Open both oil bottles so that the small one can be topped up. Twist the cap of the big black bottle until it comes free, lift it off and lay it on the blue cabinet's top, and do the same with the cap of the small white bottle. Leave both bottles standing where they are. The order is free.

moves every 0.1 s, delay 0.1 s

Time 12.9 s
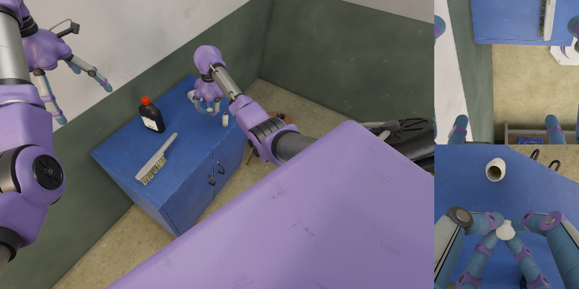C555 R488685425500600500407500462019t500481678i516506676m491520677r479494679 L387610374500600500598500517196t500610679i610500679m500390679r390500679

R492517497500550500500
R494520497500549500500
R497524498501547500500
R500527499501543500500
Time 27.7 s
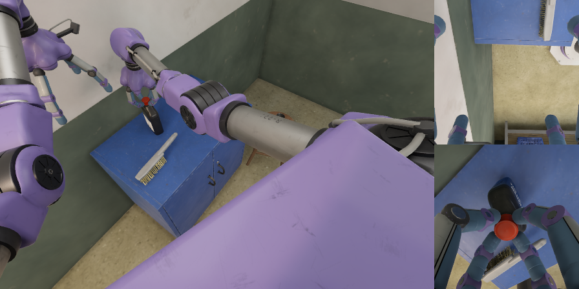C555 R421661420492599510584512448031t500474680i525500680m500525679r475500679 L387610374500600500598500517196t500610679i610500679m500390679r390500679

Rt500496500i504500500m500504500r496500500
Rt500490499i511500499m500511500r489500500
Rt500488499i512500499m500512500r488500500
Rt500492499m500509500r491500500
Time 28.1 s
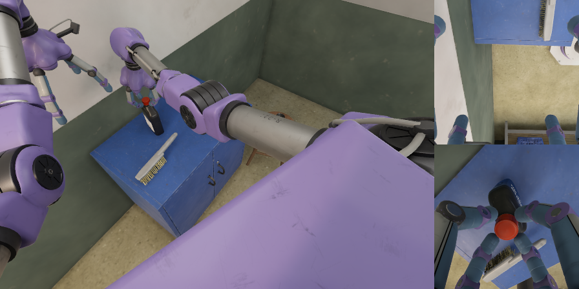C555 R421661420492599510584512448049t500465679i534500679m500534679r466500679 L387610374500600500598500517196t500610679i610500679m500390679r390500679

Ri504500500r496500500
hold
hold
R500500500499507500500
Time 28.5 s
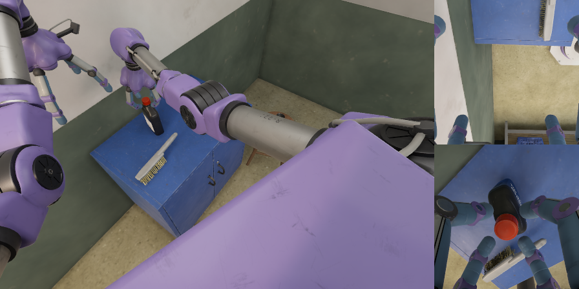C555 R421661420492599510584512448057t500462679i538500679m500538679r462500679 L387610374500600500598500517196t500610679i610500679m500390679r390500679

R500500500498520501500
R499500500497533503500
R499502500497542504500
R499501501497546504500
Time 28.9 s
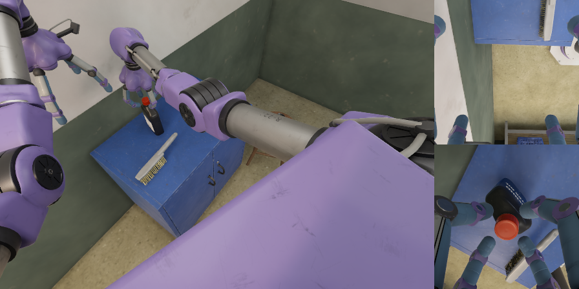C555 R421661420492599509554512417057t500462679i538500679m500538679r462500679 L387610374500600500598500517196t500610679i610500679m500390679r390500679

R498501500497547504500
R498500500497548504500
R499501500497548504500
R500500501497548504500
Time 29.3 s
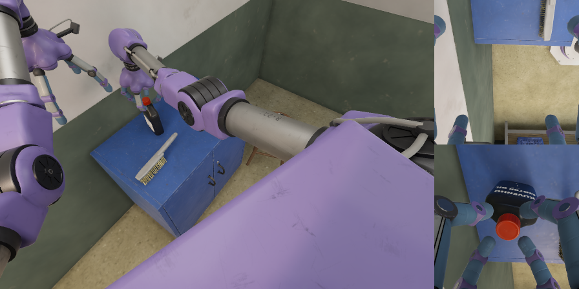C555 R420662420493599510495510401057t500462679i538500679m500538679r462500679 L387610374500600500598500517196t500610679i610500679m500390679r390500679

R500500500497547505500
R499500500497547505500
R500501500496548505500
R500500500496548505500
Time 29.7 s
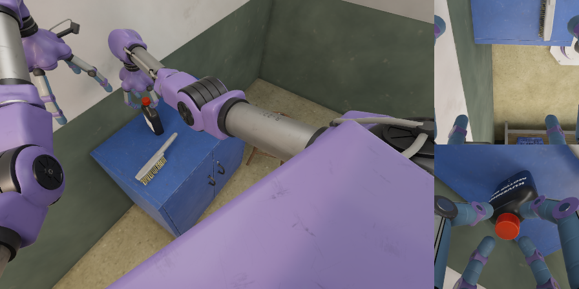C555 R420662420493599510426501433057t500462679i538500679m500538679r462500679 L387610374500600500598500517196t500610679i610500679m500390679r390500679

R500500500496547504500
R500500500497547504500
R500499500497547505500
R501501499497547505500
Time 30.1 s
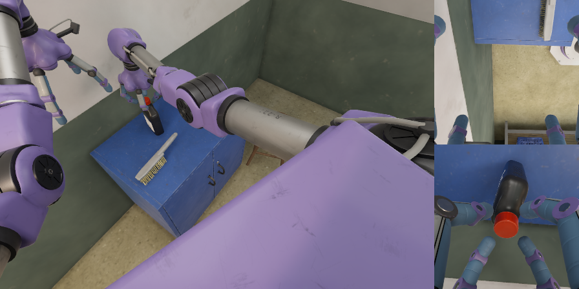C555 R420662420493599510400493497057t500462679i538500679m500538679r462500679 L387610374500600500598500517196t500610679i610500679m500390679r390500679

R500500500496548505500
R499500500496548505500
R500500500497547505500
R501501500497547504500
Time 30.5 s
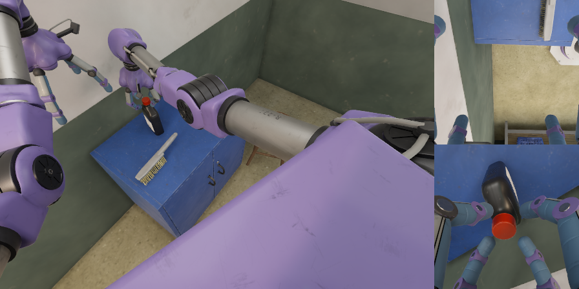C555 R420662420493599510423488562057t500462679i538500679m500538679r462500679 L387610374500600500598500517196t500610679i610500679m500390679r390500679

R500500500496547505500
R500499501497548505500
R501500500497548505500
R500500499497547505500
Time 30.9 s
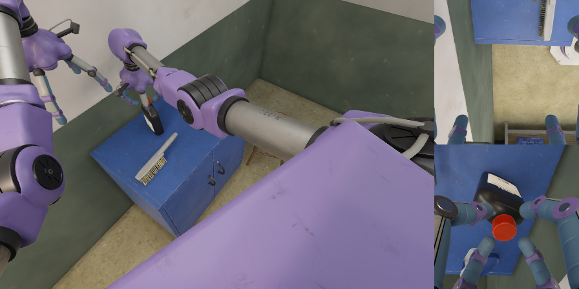C555 R420662420493599510482489598057t500462679i538500679m500538679r462500679 L387610374500600500598500517196t500610679i610500679m500390679r390500679

R500500500496547505500
R500500500496547505500
R500499501497547505500
R500501500497548504500
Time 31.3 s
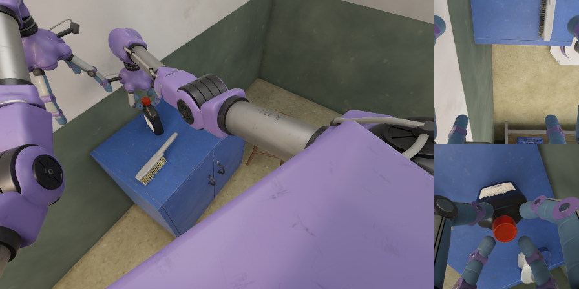C555 R420662420493599510549495587057t500462679i538500679m500538679r462500679 L387610374500600500598500517196t500610679i610500679m500390679r390500679

R499500500497548504500
R499499500497547505500
R500500500497547505500
R501501500497545505500
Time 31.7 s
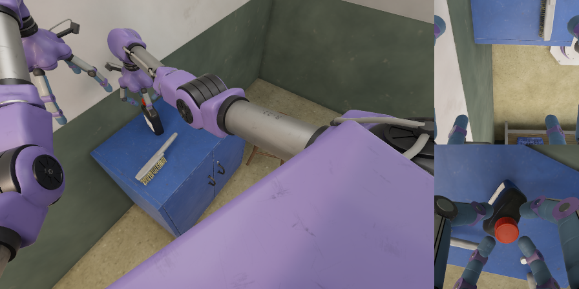C555 R420662420493599510594503534057t500462679i538500679m500538679r462500679 L387610374500600500598500517196t500610679i610500679m500390679r390500679

R500500500497541504500
R500500500498530503500
R500499500499515501500
hold
